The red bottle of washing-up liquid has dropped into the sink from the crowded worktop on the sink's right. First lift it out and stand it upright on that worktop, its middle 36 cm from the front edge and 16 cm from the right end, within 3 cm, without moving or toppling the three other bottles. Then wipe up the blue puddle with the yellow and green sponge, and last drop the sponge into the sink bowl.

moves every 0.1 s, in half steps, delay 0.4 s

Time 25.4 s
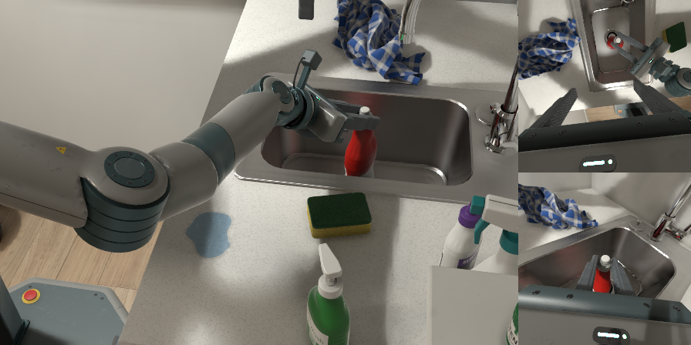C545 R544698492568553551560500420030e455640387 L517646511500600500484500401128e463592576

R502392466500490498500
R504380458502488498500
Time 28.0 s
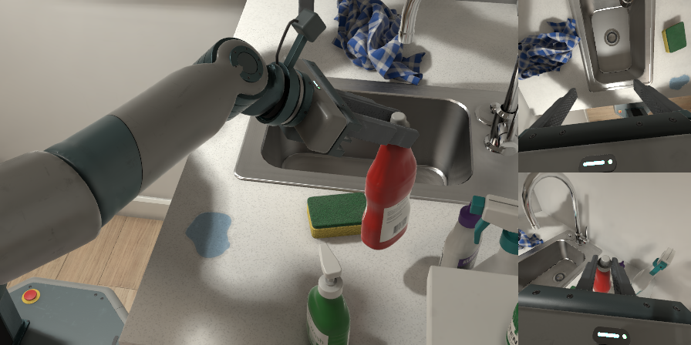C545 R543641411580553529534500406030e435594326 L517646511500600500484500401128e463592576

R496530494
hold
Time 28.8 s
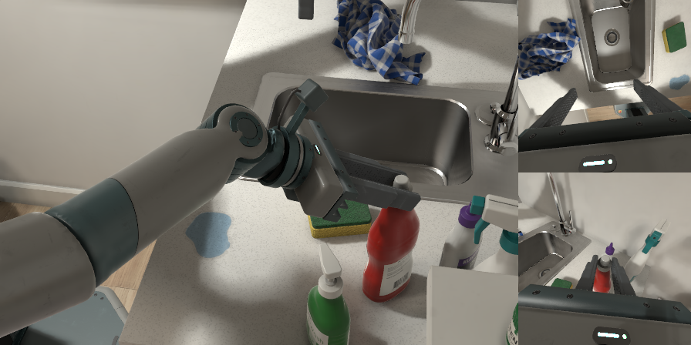C545 R544655404581553524528500404030e434604324 L517646511500600500484500401128e463592576

R498498500500500500522
hold
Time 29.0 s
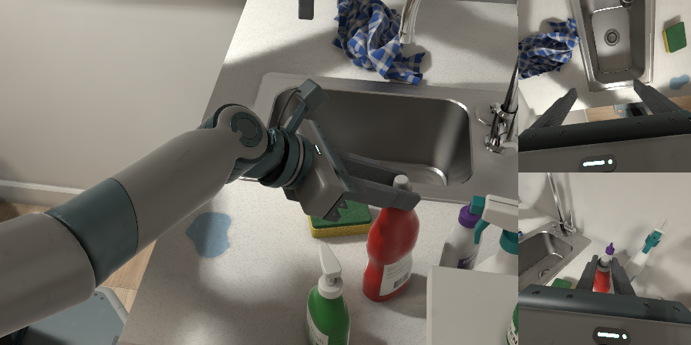C545 R544655404581553524528500404051e434604324 L517646511500600500484500401128e463592576

hold
R494496498
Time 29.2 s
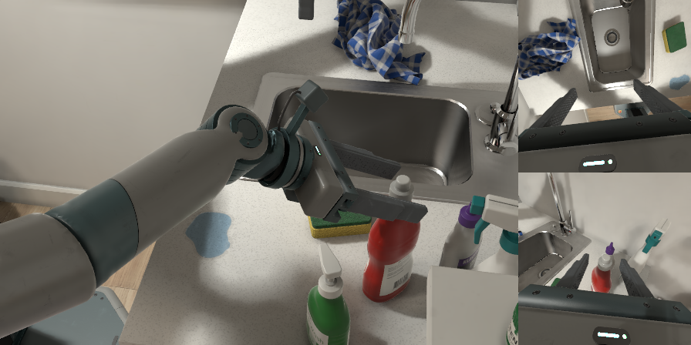C545 R544656404581553524528500404085e434604324 L517646511500600500484500401128e463592576

R478488495
R458478492500502502500
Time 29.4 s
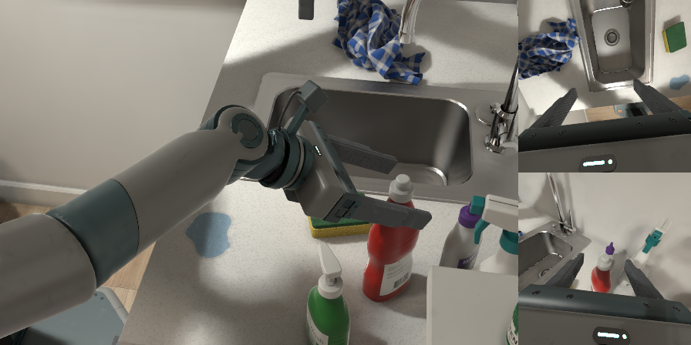C545 R544656404581553524528500404092e434604325 L517646511500600500484500401128e463592576

R442476495498502506500
R438482501497504514500
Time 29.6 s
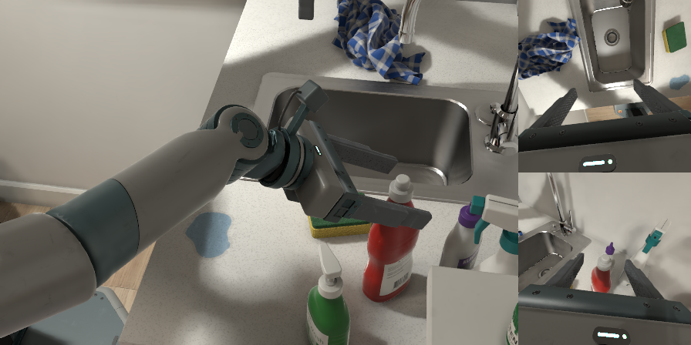C545 R544656404581553524528500404092e434604325 L517646511500600500484500401128e463592576

R445502519493504524500
R456524537492506533500
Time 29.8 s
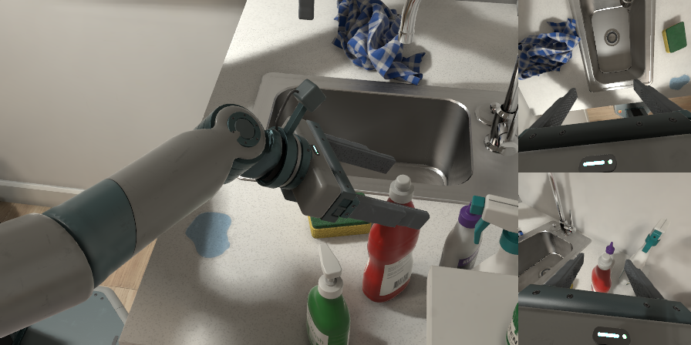C545 R542654403581553524528500404092e432603323 L517646511500600500484500401128e463592576

R463540550490506539500
R465546556488508543500
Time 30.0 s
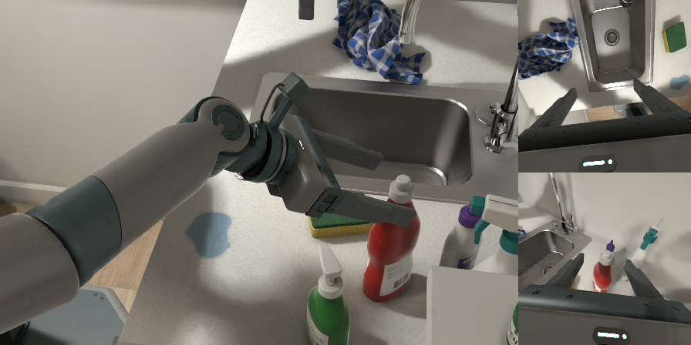C545 R536652403580556523527500404092e431601321 L517646511500600500484500401128e463592576

R463548556488508545500
R463546556488508545500
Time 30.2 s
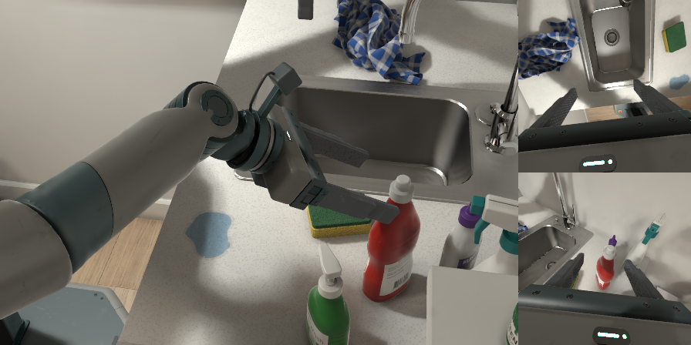C545 R532654405575563520526501403092e433597323 L517646511500600500484500401128e463592576

R465550554490508545500
R471550552490508545500
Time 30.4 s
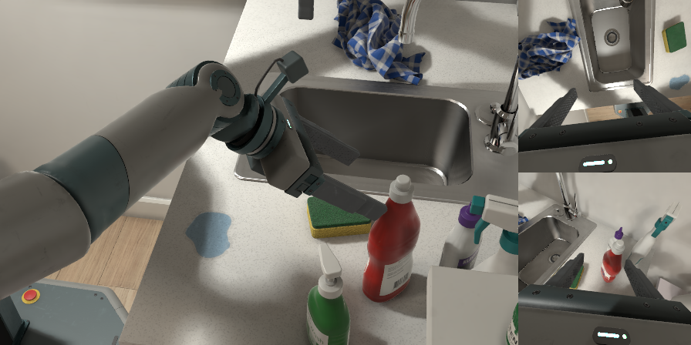C545 R530658410568572517524500403092e437594329 L517646511500600500484500401128e463592576

R481556551492508544500
R489558549492506544500
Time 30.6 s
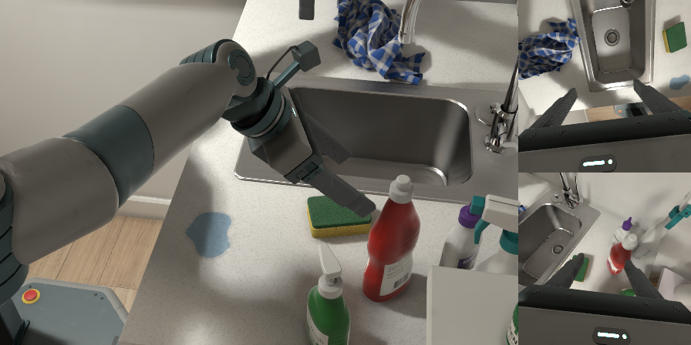C545 R527662415558580513521500402092e442592336 L517646511500600500484500401128e463592576

R497562548492506544500
R501562546492506544500
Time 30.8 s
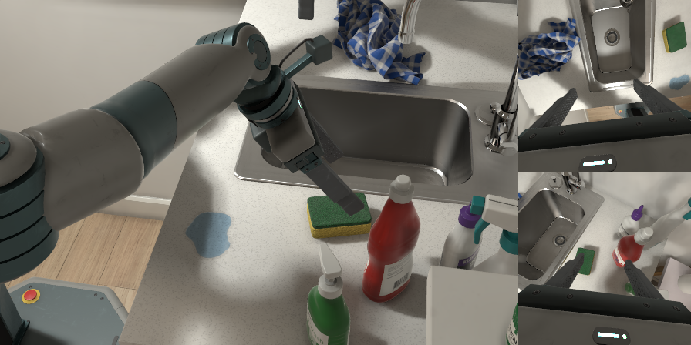C545 R525667419547588509519500402092e447591343 L517646511500600500484500401128e463592576

R502562544494504542500
R504556540494504538500
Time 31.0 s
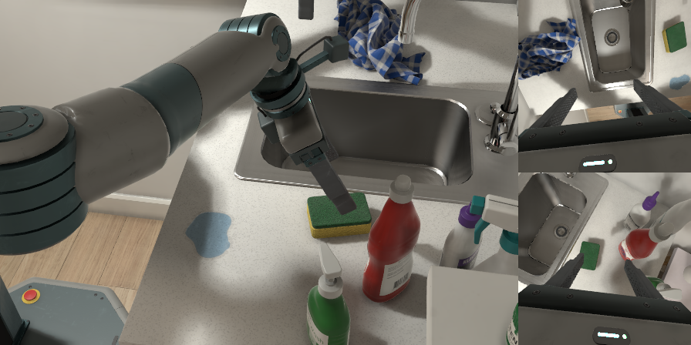C545 R524672423536593506517500401092e451592351 L517646511500600500484500401128e463592576

R504546532496504532500
R501532524497504522500
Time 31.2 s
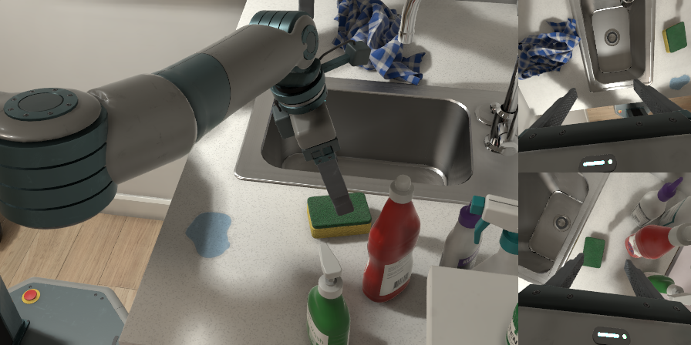C545 R524677427523597503515500401092e456595360 L517646511500600500484500401128e463592576

R499518512499502512500
hold
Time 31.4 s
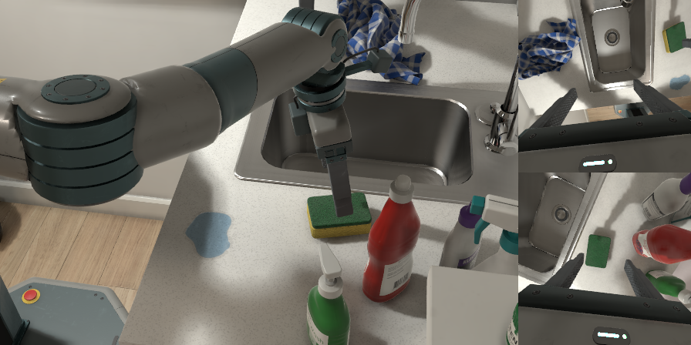C545 R525682431511599501514500401092e459599369 L517646511500600500484500401128e463592576

hold
hold
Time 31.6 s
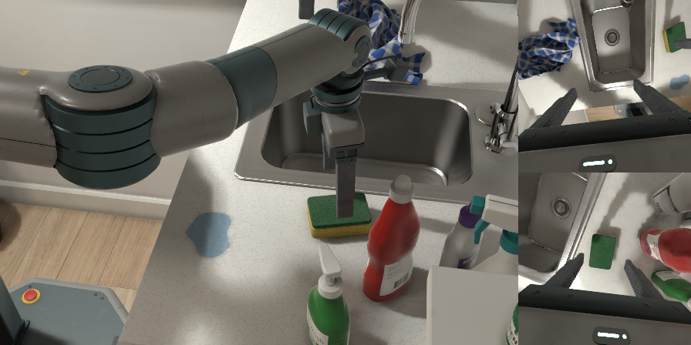C545 R525685433504600500513500401092e460601374 L517646511500600500484500401128e463592576

hold
hold
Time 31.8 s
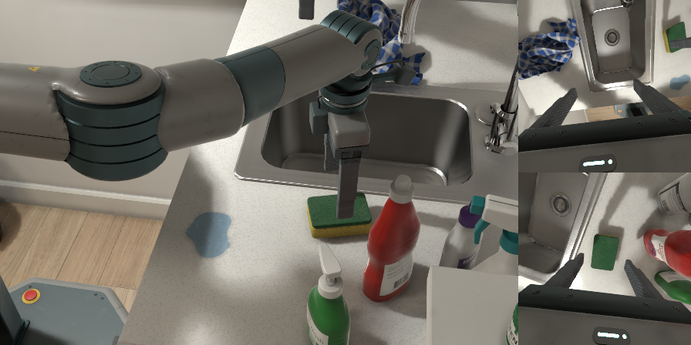C545 R525687434500600500512500401092e461603379 L517646511500600500484500401128e463592576

R498516498
R498536498
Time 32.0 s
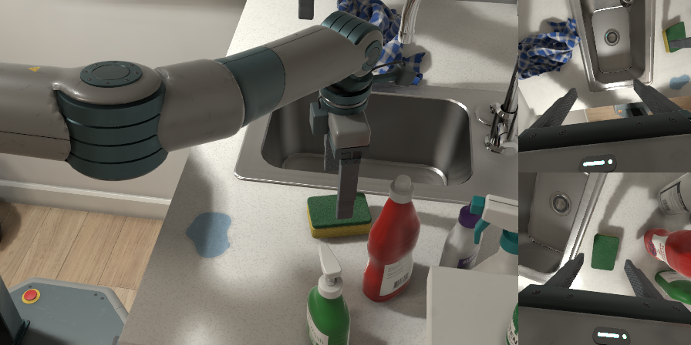C545 R525687434500600500512500401092e461603379 L517646511500600500484500401128e463592576

R500560498
R500570498
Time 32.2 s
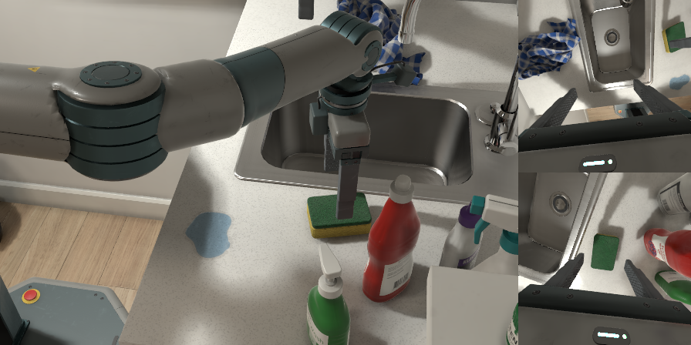C545 R525687434500600500513500401092e461603379 L517646511500600500484500401128e463592576

R500566498
R498552498
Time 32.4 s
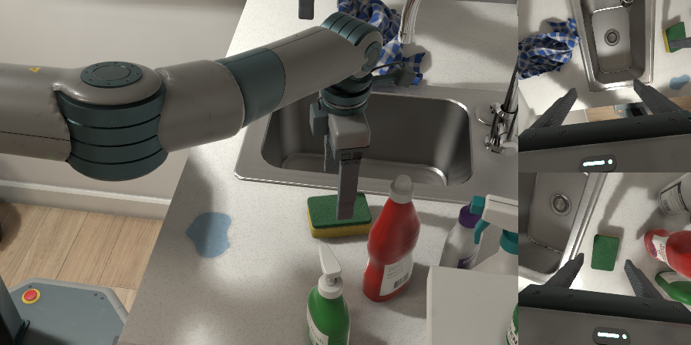C545 R525689434500600500513500401092e461605380 L517646511500600500484500401128e463592576

R498530498
hold
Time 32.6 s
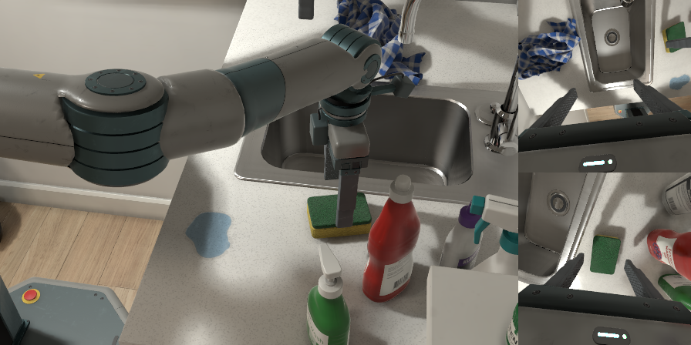C545 R526695434500600500513500401092e461608381 L517646511500600500484500401128e463592576

hold
hold
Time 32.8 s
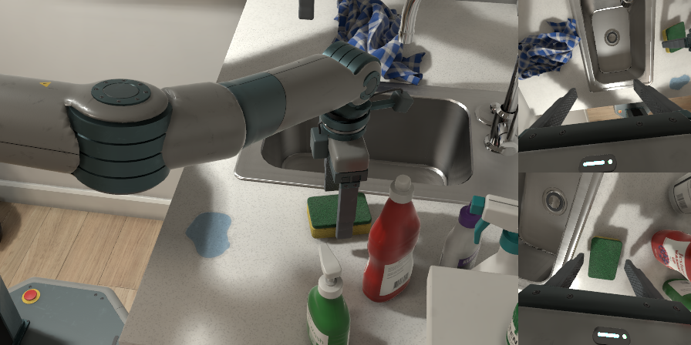C545 R526701434500600500512500401092e461612382 L517646511500600500484500401128e463592576

R496498498500500500460
R496498498500500500460
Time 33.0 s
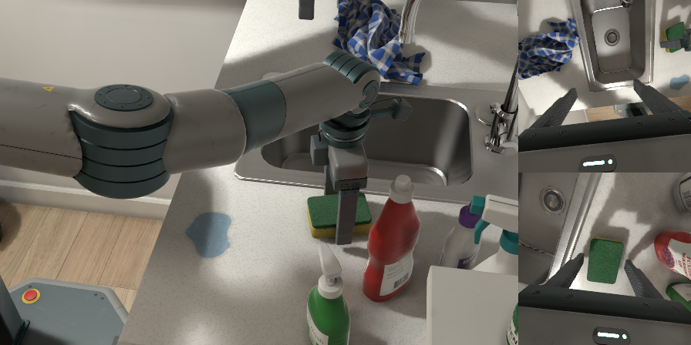C545 R526702434500600500512500401092e461612382 L517646511500600500484500401128e463592576

R496498498500500500460
hold
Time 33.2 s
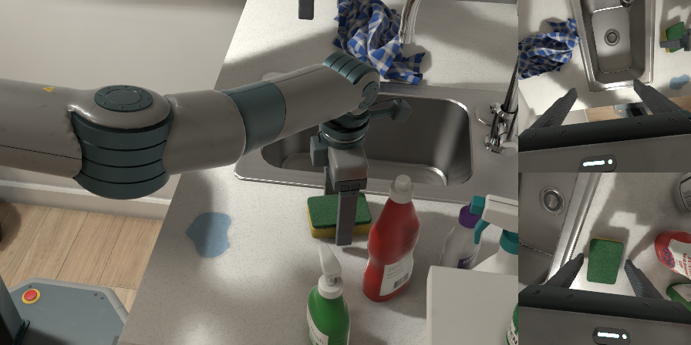C545 R526702434500600500513500401092e461613382 L517646511500600500484500401128e463592576

hold
R498498498500500500460
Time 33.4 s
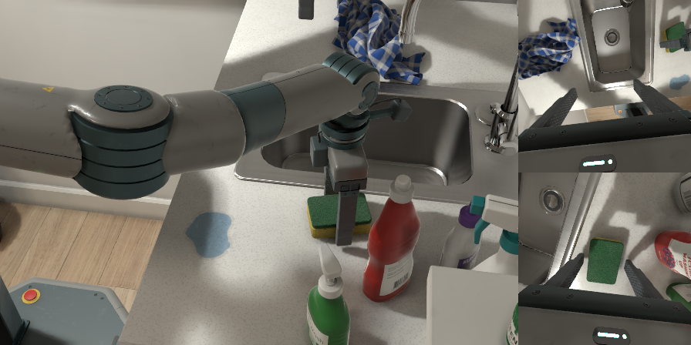C545 R526702434500600500512500401092e461613382 L517646511500600500484500401128e463592576

R498498498500500500476
hold
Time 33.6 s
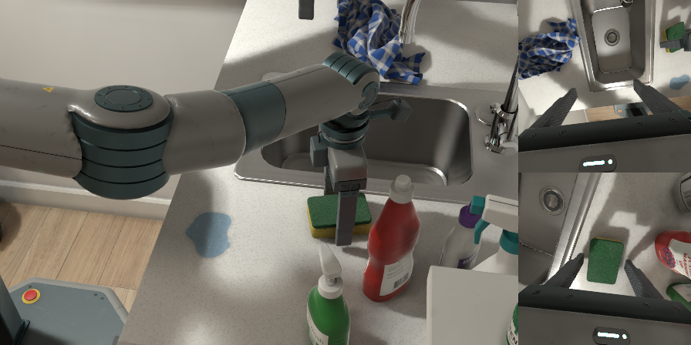C545 R526703434500600500513500401090e461613382 L517646511500600500484500401128e463592576

R496496500
R488480501
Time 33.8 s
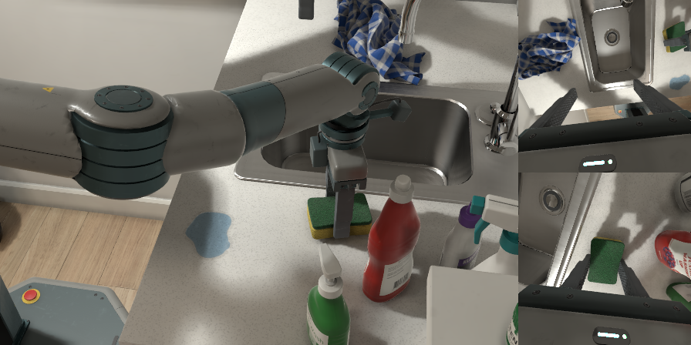C545 R526702434500600500512500401053e461613382 L517646511500600500484500401128e463592576

R474462501500502500497
R442454501500504500500e496460458
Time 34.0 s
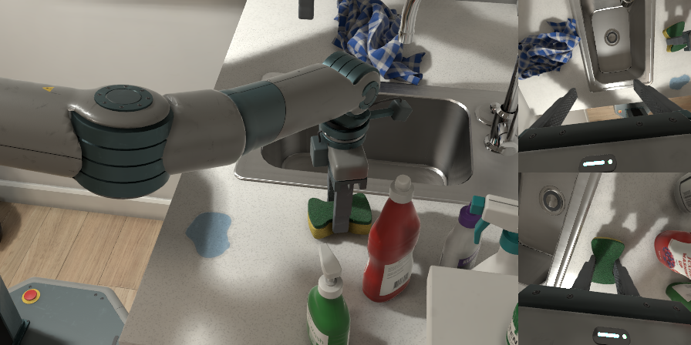C545 R526702434500600500513500401038e461613382 L517646511500600500484500401128e463592576

R410456503500506500500
R380468505502508500500
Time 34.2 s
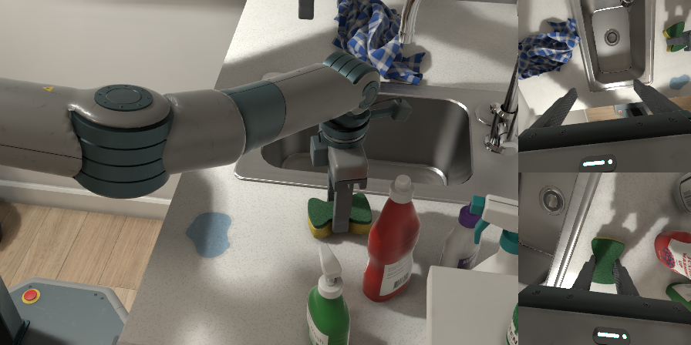C545 R525702434500600500513500401038e461612382 L517646511500600500484500401128e463592576

R364478508502508500500
R356490508502508502500
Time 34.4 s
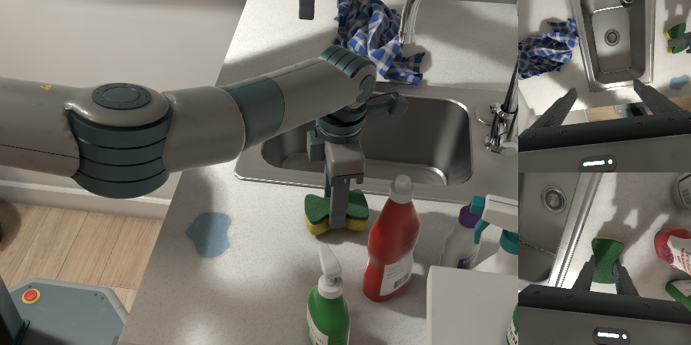C545 R522698435500600500512499401037e461609379 L517646511500600500484500401128e463592576

R354498508500508502500
R354512508500508502500
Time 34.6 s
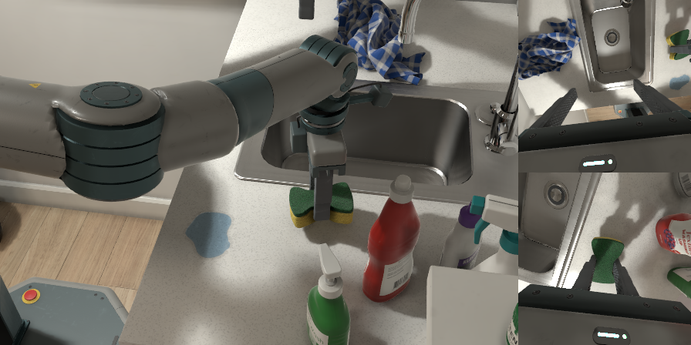C545 R513695435501600500510499400037e460605372 L517646511500600500484500401128e463592576

R360524508500508502500e491506474
R384538506500508502500
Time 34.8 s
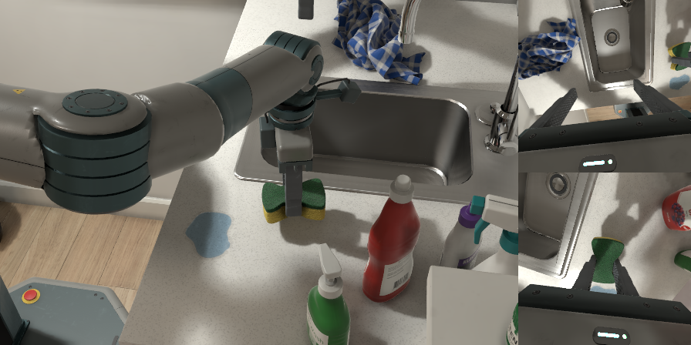C545 R502694436501600500507500400037e458603366 L517646511500600500484500401128e463592576

R416546503
R450542495
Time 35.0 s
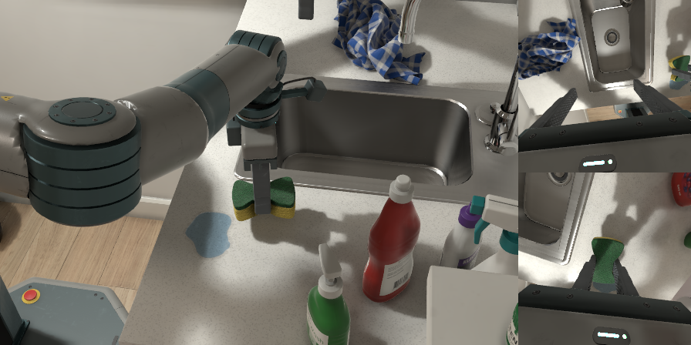C545 R490694437501600500505500400037e457602362 L517646511500600500484500401128e463592576

R475530483
R490516470
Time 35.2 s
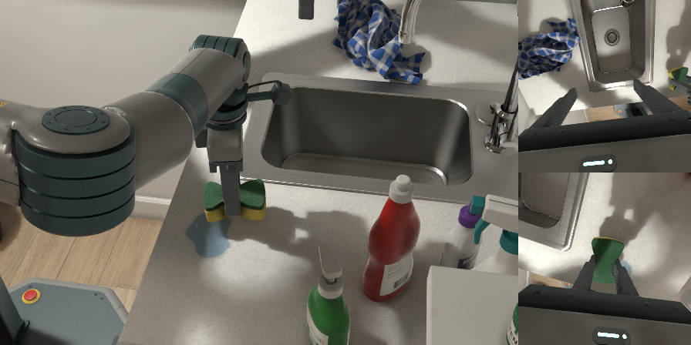C545 R479697437501600500503500400037e456603360 L517646511500600500484500401128e463592576

R494508460
R495504452
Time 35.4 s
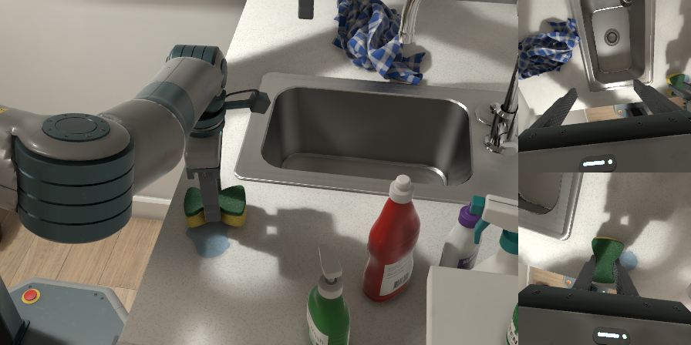C545 R475700438501600500502500400037e456604360 L517646511500600500484500401128e463592576

R497504448
R499504448
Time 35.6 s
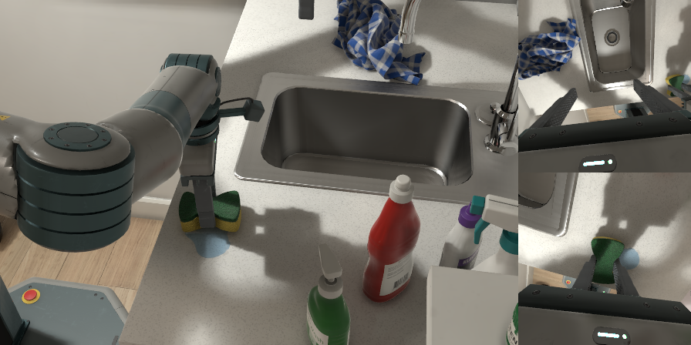C545 R473703436501600500501500400037e455606358 L517646511500600500484500401128e463592576

R499502448
R499502448
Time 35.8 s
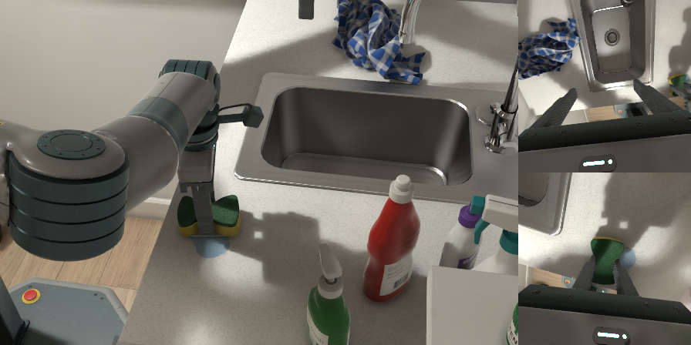C545 R473703433501600500502500400037e454606355 L517646511500600500484500401128e463592576

R497500448
R497490454
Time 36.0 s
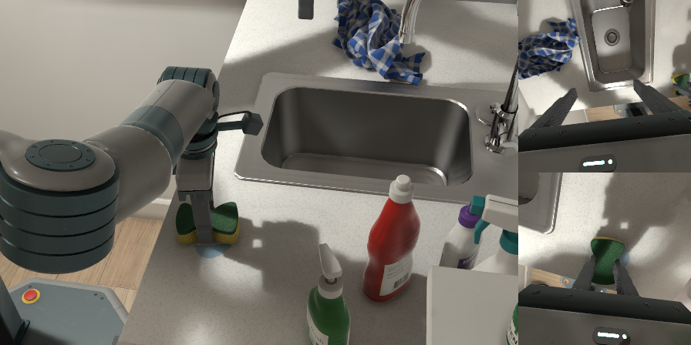C545 R473703429501600500502500400037e452606351 L517646511500600500484500401128e463592576

R498478458
R499478454
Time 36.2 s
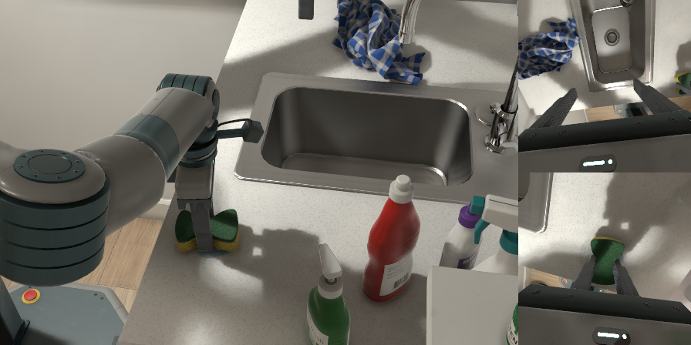C545 R473703425500600500501500400037e450605348 L517646511500600500484500401128e463592576

R499486450
R497506452
